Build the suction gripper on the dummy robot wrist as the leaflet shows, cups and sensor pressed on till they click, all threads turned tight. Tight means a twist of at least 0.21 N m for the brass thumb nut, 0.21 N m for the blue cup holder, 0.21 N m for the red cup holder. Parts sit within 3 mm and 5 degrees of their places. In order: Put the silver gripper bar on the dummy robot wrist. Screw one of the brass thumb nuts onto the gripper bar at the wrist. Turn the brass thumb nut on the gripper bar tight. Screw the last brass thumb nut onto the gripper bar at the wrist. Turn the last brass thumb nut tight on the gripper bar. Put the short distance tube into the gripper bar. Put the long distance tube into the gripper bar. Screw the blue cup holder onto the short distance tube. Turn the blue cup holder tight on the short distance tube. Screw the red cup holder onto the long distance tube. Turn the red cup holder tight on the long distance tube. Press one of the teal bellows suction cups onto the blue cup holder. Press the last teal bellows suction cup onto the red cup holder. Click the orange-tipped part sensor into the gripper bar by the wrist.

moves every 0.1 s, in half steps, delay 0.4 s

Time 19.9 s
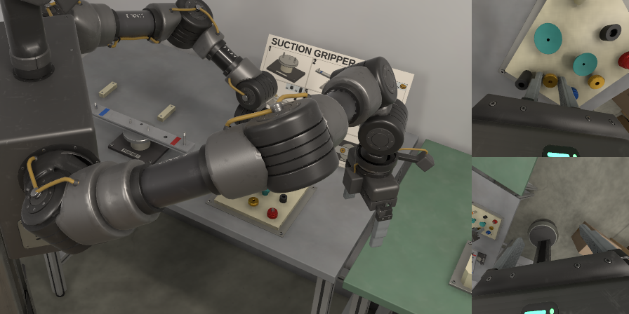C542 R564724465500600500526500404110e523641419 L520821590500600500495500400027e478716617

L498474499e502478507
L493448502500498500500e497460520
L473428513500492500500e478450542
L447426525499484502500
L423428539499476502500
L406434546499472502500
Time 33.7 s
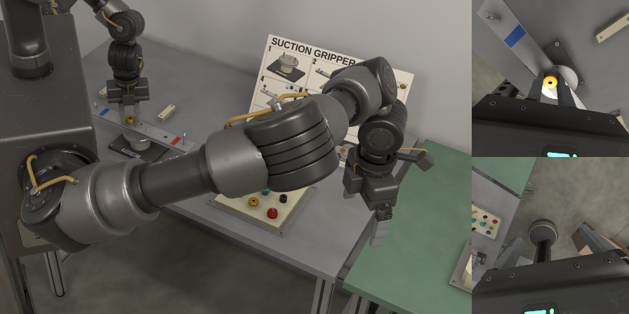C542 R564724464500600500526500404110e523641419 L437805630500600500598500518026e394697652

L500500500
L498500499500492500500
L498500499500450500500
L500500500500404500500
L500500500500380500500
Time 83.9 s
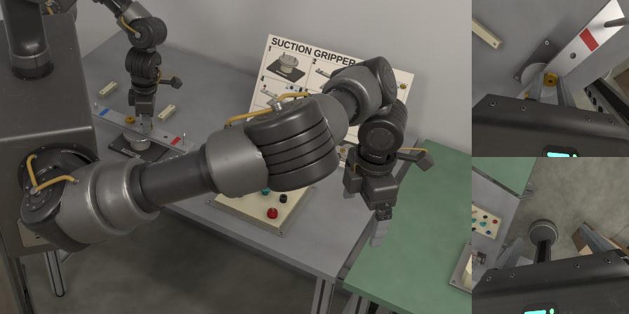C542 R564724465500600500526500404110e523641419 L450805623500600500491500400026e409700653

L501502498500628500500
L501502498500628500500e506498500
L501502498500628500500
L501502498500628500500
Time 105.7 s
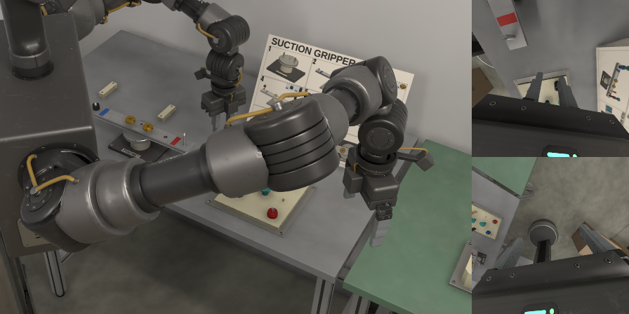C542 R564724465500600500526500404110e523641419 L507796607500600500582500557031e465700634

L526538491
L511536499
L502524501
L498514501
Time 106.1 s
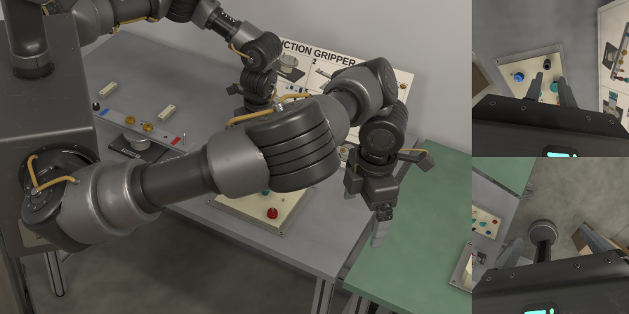C542 R564724464500600500526500404110e523641419 L525802600500600500582500557031e477705622

hold
L500500500
hold
hold
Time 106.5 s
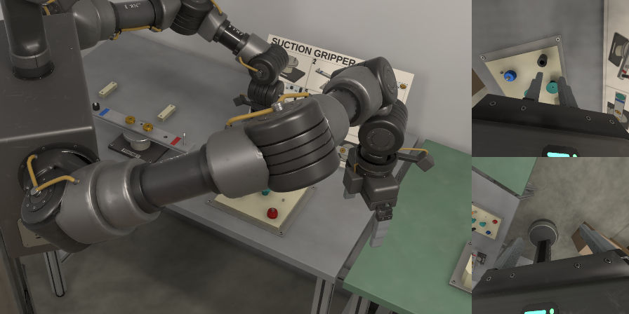C542 R564724465500600500526500404110e523641419 L527808600500600500582500557031e478708619

hold
L482498503
L465496505
L460496508
L467496505
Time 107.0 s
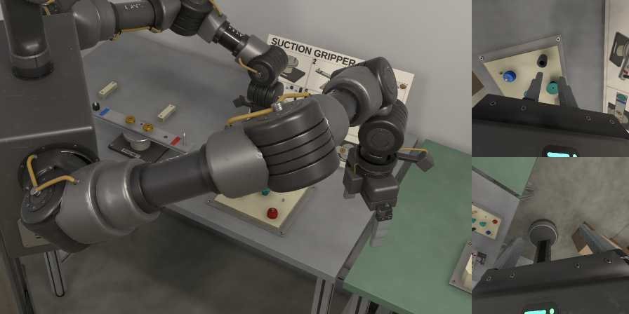C542 R564724464500600500526500404110e523641419 L527808600500600500582500557031e478708619

L481500503
L494502500
hold
L501502498
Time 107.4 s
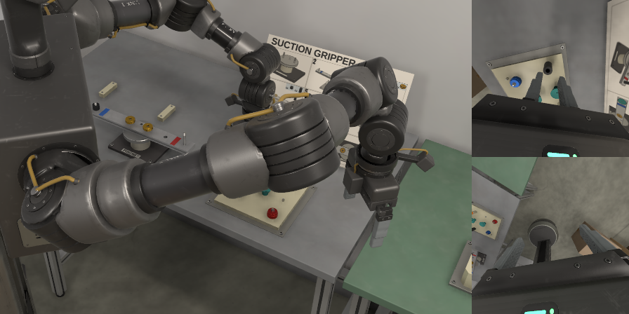C542 R564724465500600500526500404110e523641419 L521808601500600500582499557031e474708624

hold
hold
hold
hold
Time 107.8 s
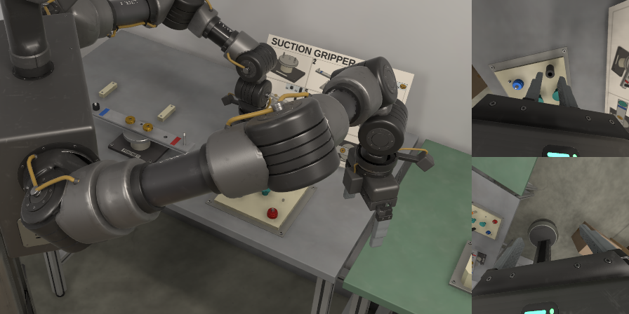C542 R564724464500600500526500404110e523641419 L520808601500600500582500557031e473708625

L499514502
L499530502
L499538502
L500534500
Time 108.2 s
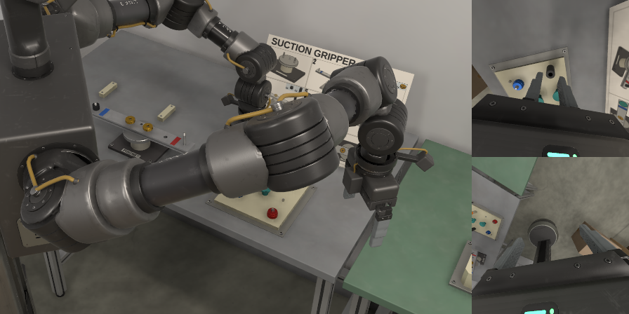C542 R564724465500600500526500404110e523641419 L520808601500600500582500557031e473708625

L500528500
L500522500
hold
hold
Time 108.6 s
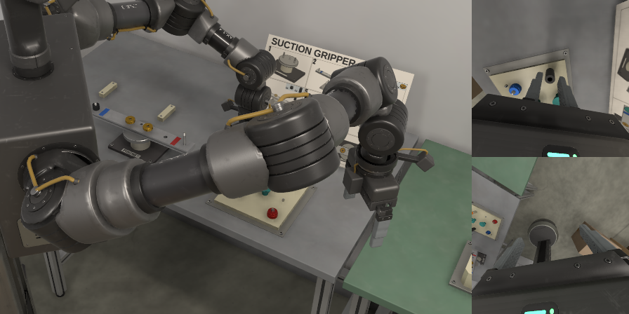C542 R564724465500600500526500404110e523641419 L520815601500600500582500557031e474712623

hold
L498500499500500500469
hold
hold
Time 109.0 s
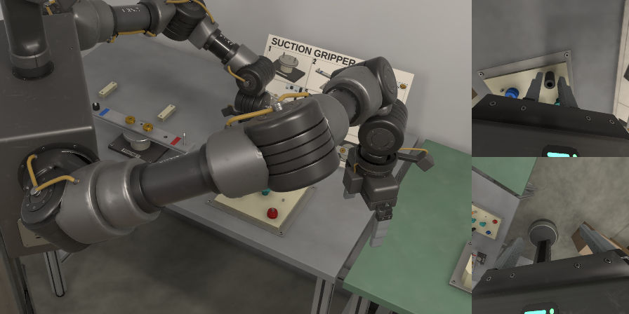C542 R564724465500600500526500404110e523641419 L520818601500600500582500557031e474714622

hold
hold
hold
L499474502
L493448502500502500500
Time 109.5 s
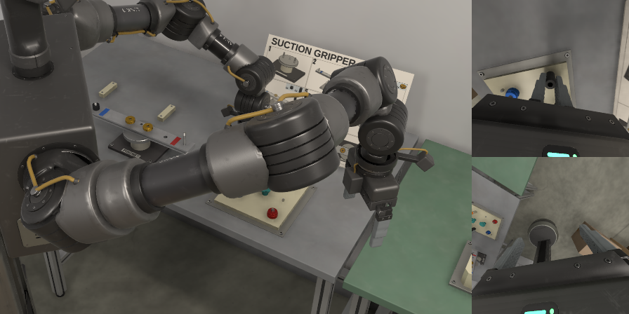C542 R564724465500600500526500404110e523641419 L520818601500600500582500557018e474714622

L474428505500512500500
L444424507499524502500
L418426512499534502500
L400432516499542502500
L393438518500544500500
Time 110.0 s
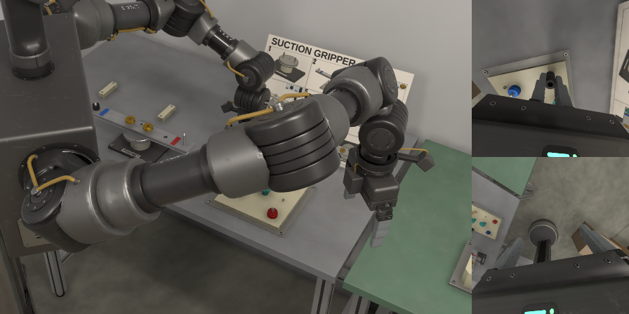C542 R564724465500600500526500404110e523641419 L519813601500600500583500556018e473711624

L394440516499544502500
L407446513499540502500
L420454513499534502500e434464534
L435464509499528502500
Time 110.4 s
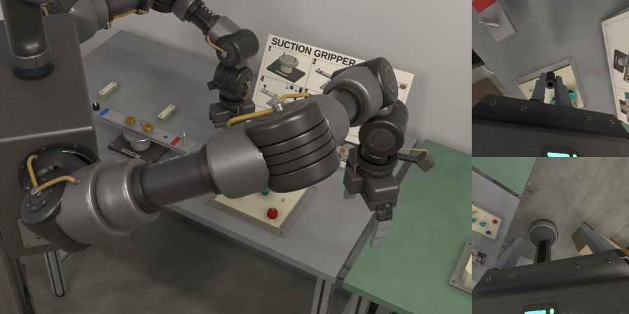C542 R564724465500600500526500404110e523641419 L502796604501600501594499533018e457698639

L448474508499522502500
L461492506499516502500
L472508505499512502500
L485522502
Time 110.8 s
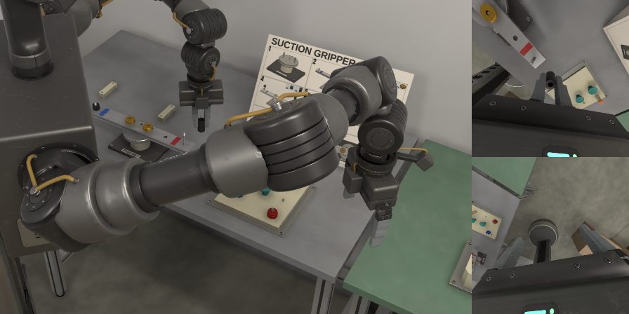C542 R564724465500600500526500404110e523641419 L484786607501600501600499507018e443692647

L494526500
L498520499
L500510500
L500504500
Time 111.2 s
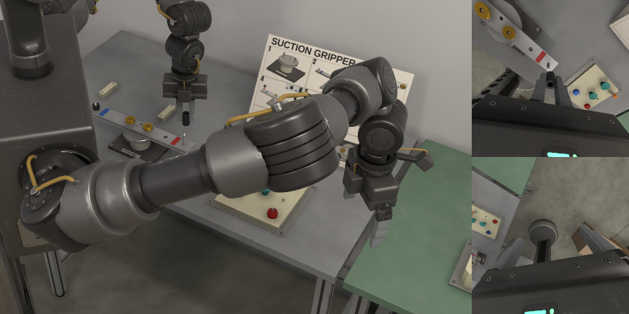C542 R564724465500600500526500404110e523641419 L477784608500600500600500497018e439691648

hold
hold
L500500500
hold
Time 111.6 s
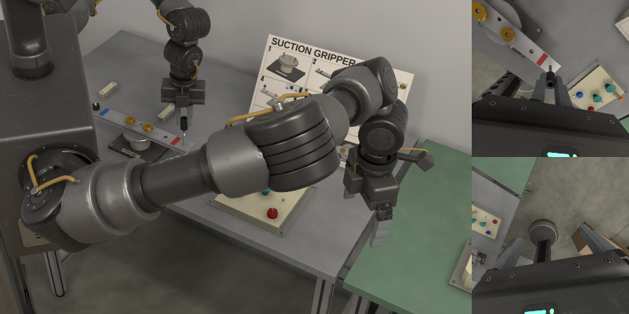C542 R564724465500600500526500404110e523641419 L476788608500600500600500496018e439694648

hold
L500504500
L501510498
L501514498
L500518500
L500526500
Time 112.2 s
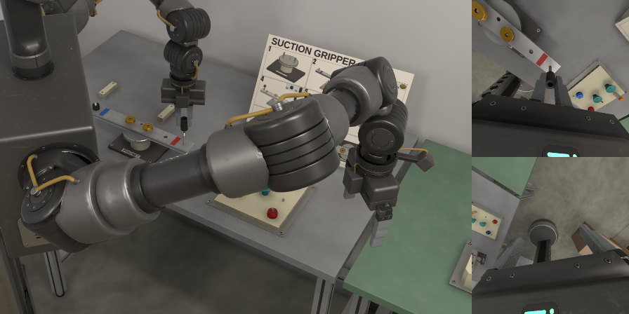C542 R564724465500600500526500404110e523641419 L476789608500600500600500496018e439694648

L500534500
L498540499
L500542500
L500534500
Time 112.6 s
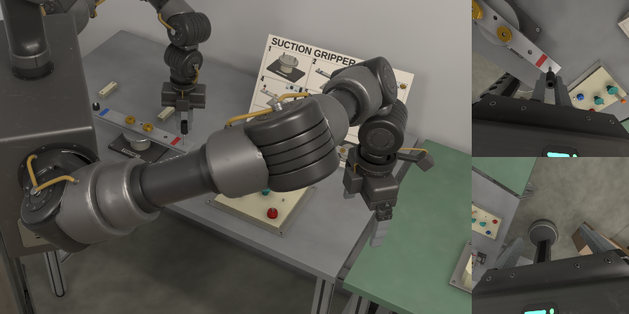C542 R564724465500600500526500404110e523641419 L476793608500600500600500496018e440696648

L500524500
L500512500
hold
L500502500
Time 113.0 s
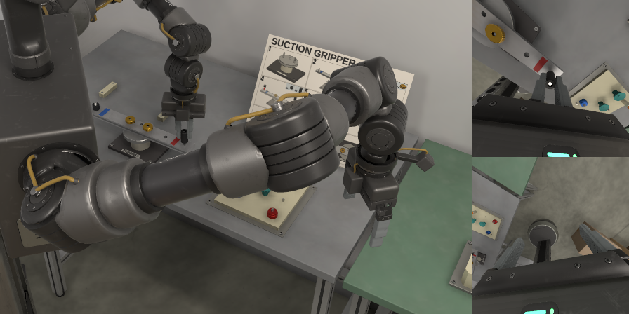C542 R564724465500600500526500404110e523641419 L476800608500600500600500496018e440700647

hold
hold
L500502500500502500513
hold
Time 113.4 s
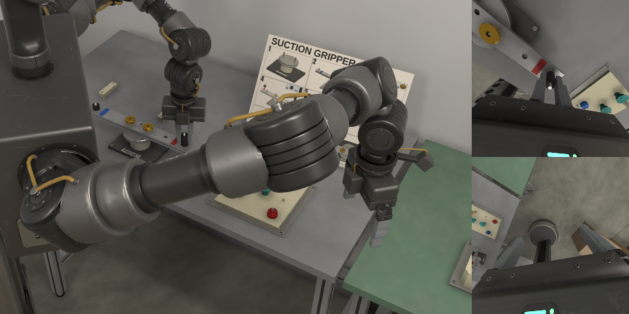C542 R564724464500600500526500404110e523641419 L476802608500600500600500496018e441702647

L500502500500500500500
hold
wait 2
L498474499
L501448498500496500500
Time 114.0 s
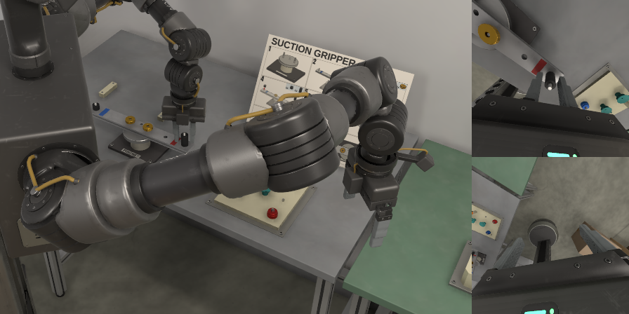C542 R564724465500600500526500404110e523641419 L476803608500600500600500495031e441702647

L513438489500474500500
L522446481500450500507e524466494
L530466475500438500500e537478487
L532488474499434502500
L535504470499424502500
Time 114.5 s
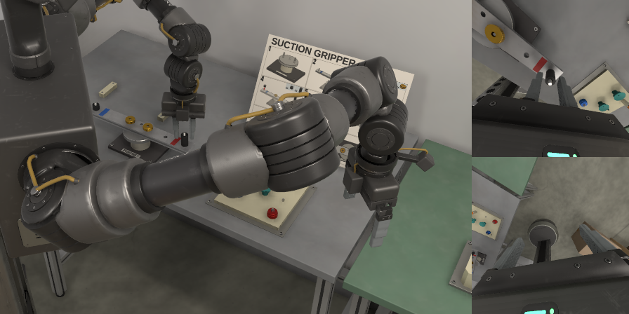C542 R564724465500600500526500404110e523641419 L476797608500600500600500496031e440699647

L540510468500414500500
L543514464500408500500
L544516462500404500500
L544518462502404501500
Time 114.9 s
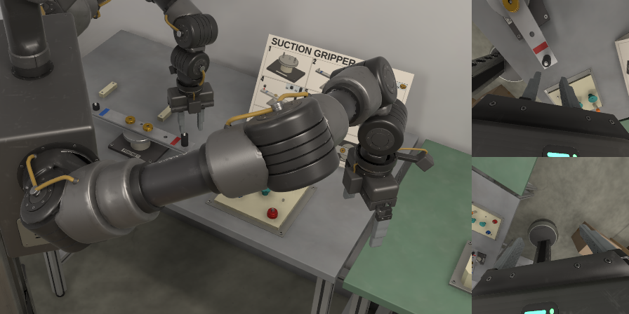C542 R564724464500600500526500404110e523641419 L482790603500600500591500542038e448696644

L544520462502406501500e548518468
L545520465501406498500e545518467
L545520465501406498500e541524466
L543522464500406500500e539524465
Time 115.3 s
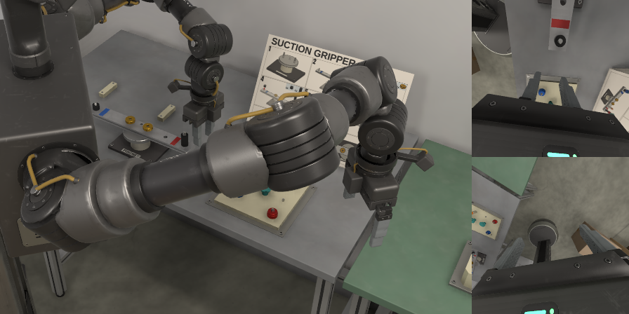C542 R564724465500600500526500404110e523641419 L491793596499600500546500589038e459700638

L543522464500406500500e544512461
L543522464500404500500e545508459
L543520464501406498500e539516459
L538530467501414498500
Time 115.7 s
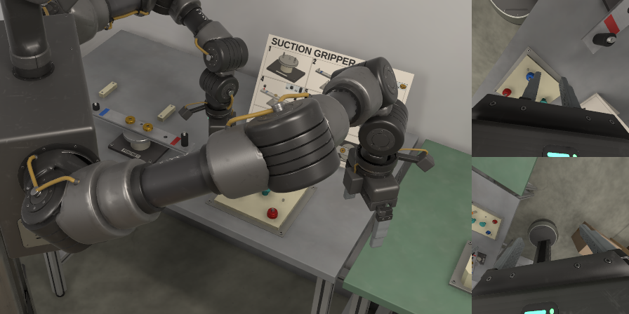C542 R564724464500600500526500404110e523641419 L499797589500600500488500599038e466704633

L533538472500426500500
L519542483500454500500
L510538493500478500500
L502526499
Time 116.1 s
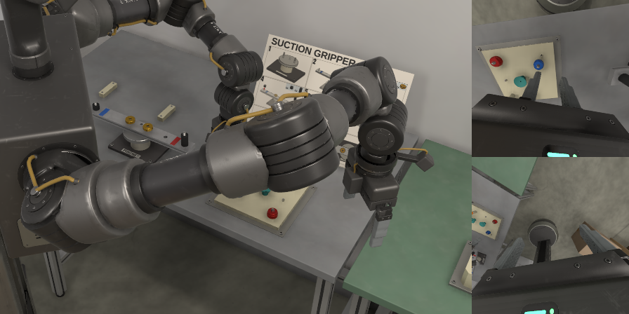C542 R564724464500600500526500404110e523641419 L509802581500600500423500564038e475708622

L501512498
hold
hold
hold
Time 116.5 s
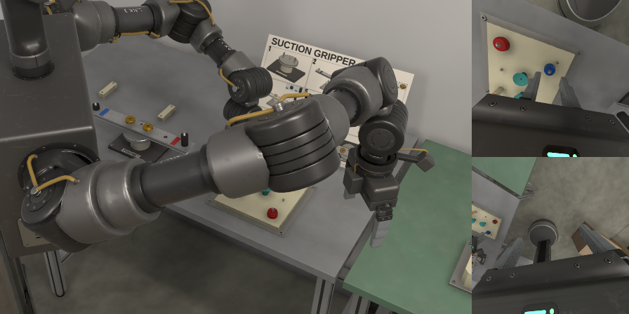C542 R564724464500600500526500404110e523641419 L513810578499600500408500540038e477714618

L500514500
L500528500
L498536499
L498534499
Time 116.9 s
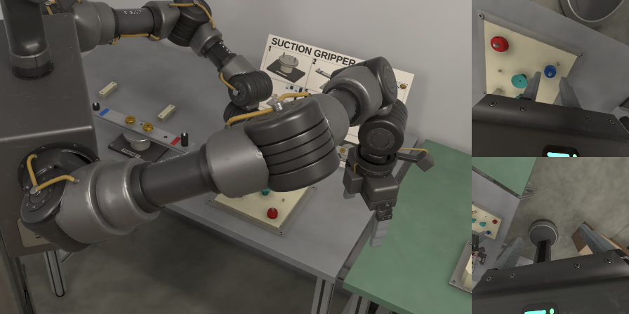C542 R564724464500600500526500404110e523641419 L513811577500600500408500539038e477715618

L500528500
L500520500
L499512502
L500504500
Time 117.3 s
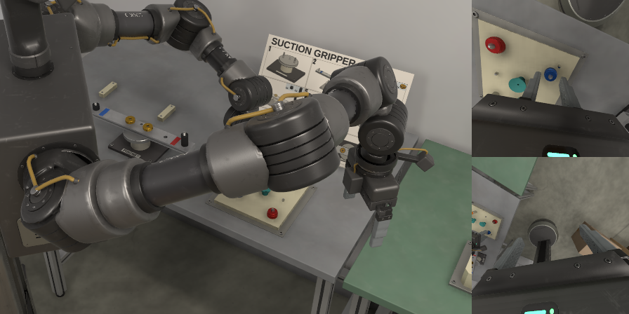C542 R564724465500600500526500404110e523641419 L513817577499600500408500540038e477719616

hold
L500498500501500498462
hold
L500500500
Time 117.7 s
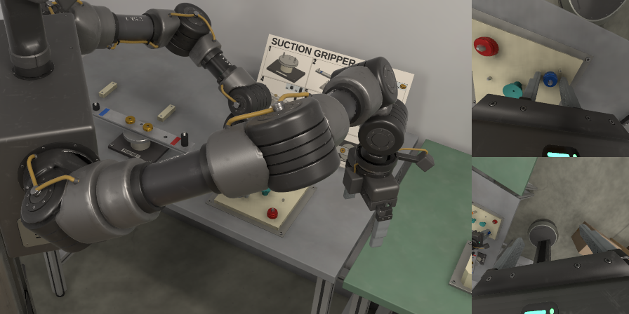C542 R564724464500600500526500404110e523641419 L513821577499600500408500540038e477721615

hold
hold
hold
L498476499
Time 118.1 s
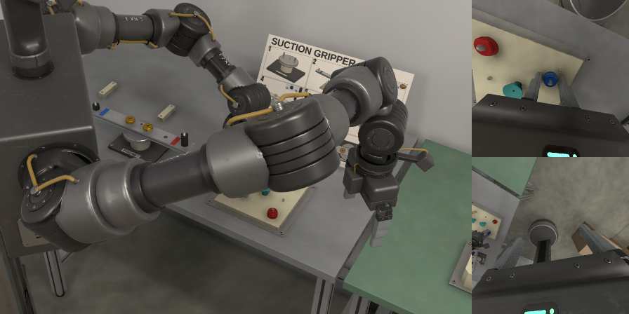C542 R564724465500600500526500404110e523641419 L513820577500600500408500540027e477721616

L493450502500496500500
L477432516500480500500
L455428529499460502500e469458551
L431432545499438502500e455446564
L416438555499424502500e438446572
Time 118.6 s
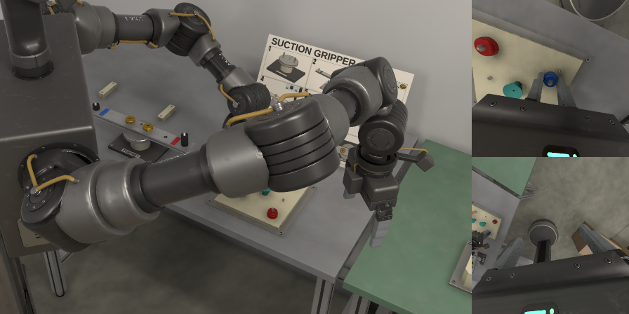C542 R564724465500600500526500404110e523641419 L513819577500600500408500540026e477720616

L406442561499418502500e427442573
L404444562499416502500e418446568
L402450562499414502500e404456567
L399456563499410502500e396460560
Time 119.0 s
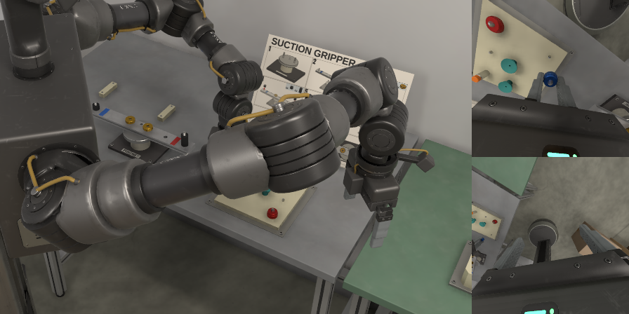C542 R564724464500600500526500404110e523641419 L503803584501600500400501507026e467708630

L397470564499408502500e392462551
L397484564499408502500e381472547
L399494565499410502500
L398498567499408502500
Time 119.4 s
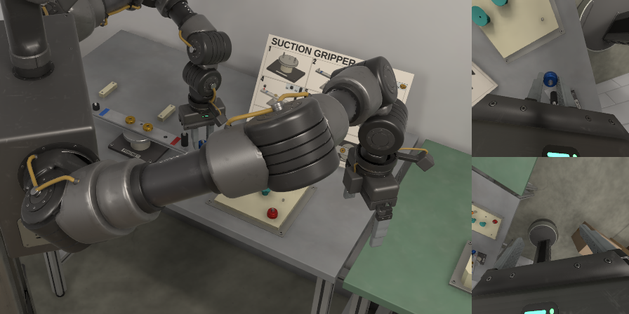C542 R564724465500600500526500404110e523641419 L483792597501600500414501449026e448698644

L399500565500410500500
L399500563500410500500
L397500564502408501500
L399500565501410502500
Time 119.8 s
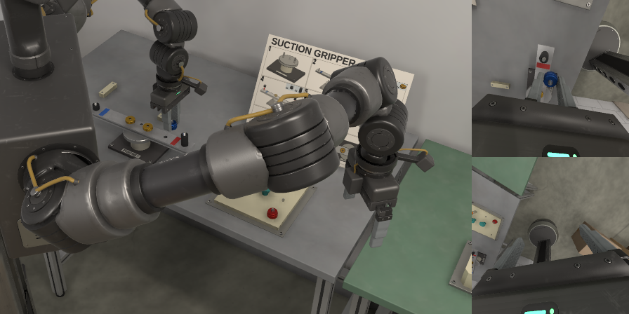C542 R564724465500600500526500404110e523641419 L462789611500600500463500407026e422695652

L399500563499412502500
L401500564500410500500
L409500558502418501500
L418500554502426501500
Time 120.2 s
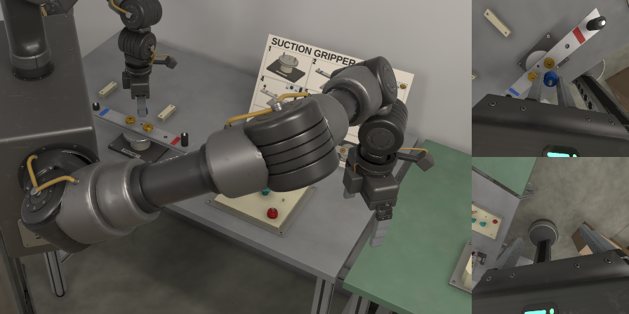C542 R564724465500600500526500404110e523641419 L442789624500600500527500404026e392693652

L431502545500440500500e425490464
L444506536500450500500e444496472
L462514525502464501500e468502483
L475524516502476501500
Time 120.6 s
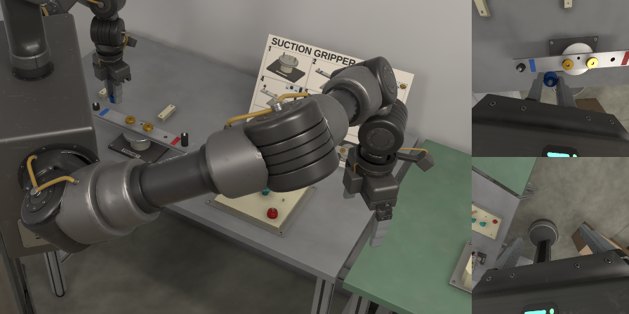C542 R564724465500600500526500404110e523641419 L424789636500600500573500432026e372690647

L487528509500488500500
L495528505500494500500
L498520501
L498510499
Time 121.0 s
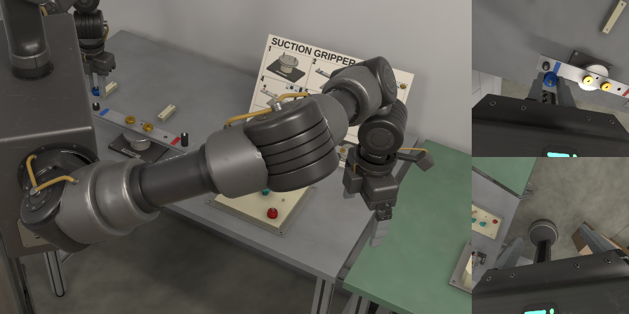C542 R564724465500600500526500404110e523641419 L412791644500600500594500465026e360689641

L500504500
hold
hold
hold
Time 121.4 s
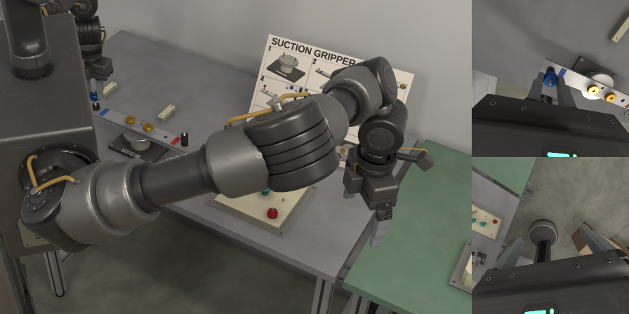C542 R564724465500600500526500404110e523641419 L410796645500600500595500469026e362690641

L501504498
L501510498
L499516498
L501518498
L500512500
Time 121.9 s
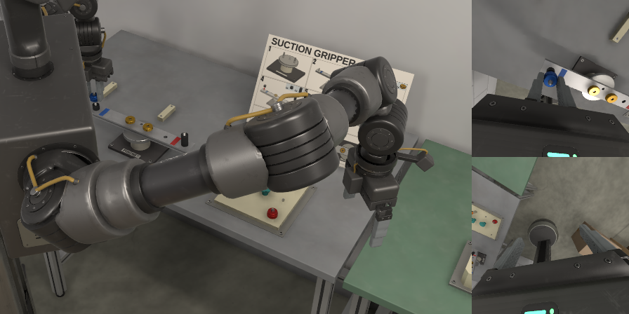C542 R564724465500600500526500404110e523641419 L410797645500600500595500469026e362690642

L500504500
hold
hold
hold
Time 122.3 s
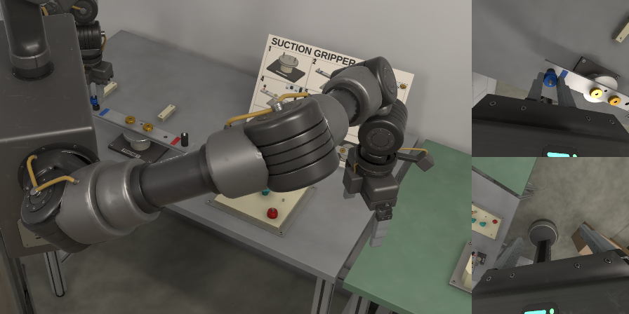C542 R564724465500600500526500404110e523641419 L410800645500600500595500469026e364690642

L500504500498550499500
L500504500498600499500e502498501
L500504500500624500500
L502502501500626500500
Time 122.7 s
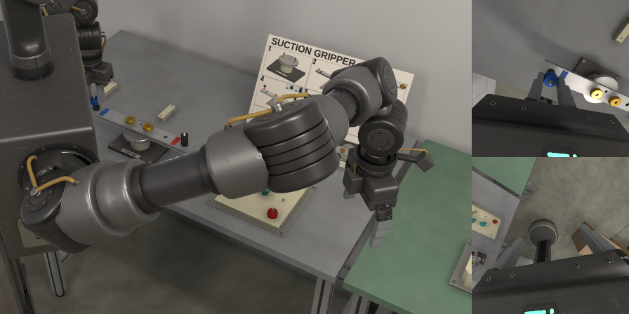C542 R564724464500600500526500404110e523641419 L410800645500600500595500469026e364690642

L502502501500628500500e505494504
L502502501500628500500
L502502501500628500500
L502502499500628500500e503496503
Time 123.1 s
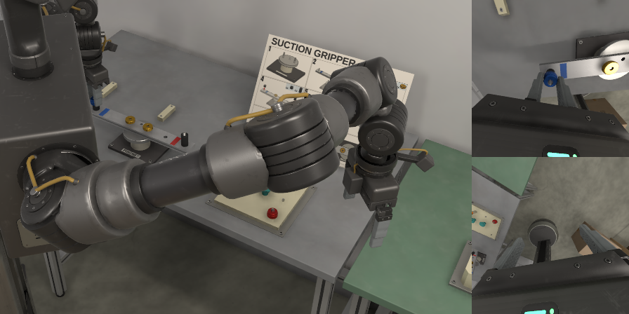C542 R564724464500600500526500404110e523641419 L410800645500600500546500411026e364689643

L502502499498628499500
L501502498498628499500
L501502498500628500500e505496504
L501502498500628500500
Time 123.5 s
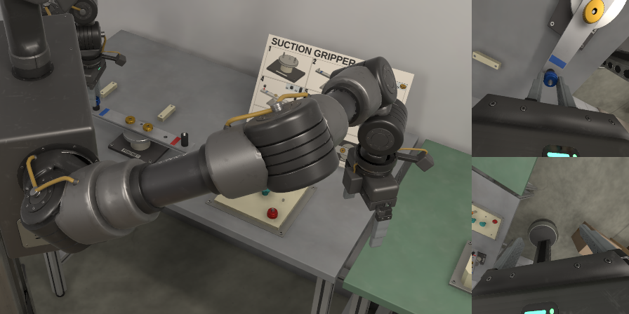C542 R564724464500600500526500404110e523641419 L410800645500600501469501405026e365688643

L501502498500628500500e503500503
L501502498500630500500
L501502498500628500500
L501502498500628500500e505500504
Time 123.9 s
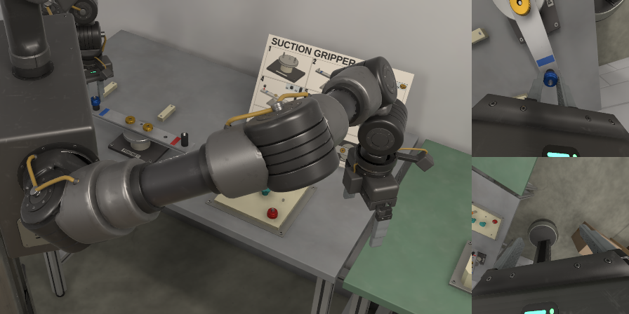C542 R564724465500600500526500404110e523641419 L410800645500600500407500465026e366687644

L501502498500626500500
L501502498500628500500
L501502498500630500500e507498504
L501502498500628500500
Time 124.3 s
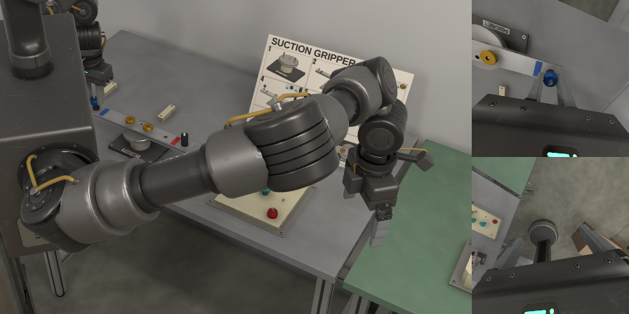C542 R564724465500600500526500404110e523641419 L410800645500600500421500561026e367686644

L500502500500628500500
L500502500500630500500e500498500
L500500500500628500500
L500500500500620500500
